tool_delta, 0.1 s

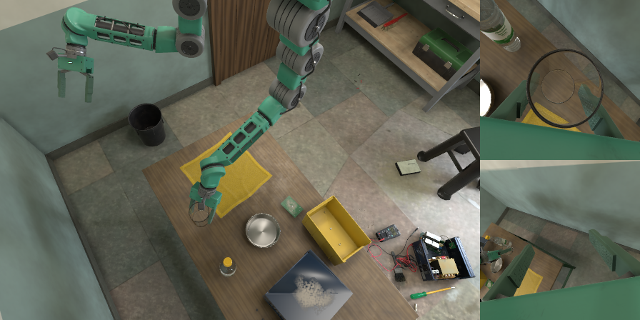R -561 868 691, -13 65 -75, -95 14 29, 104. L -124 1174 350, -23 86 -47, -89 1 45, 75. Base. Camera 2095, 3 89 46, 100 -3 0

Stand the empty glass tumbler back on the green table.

R500500500500500500500 L481519547500500500488
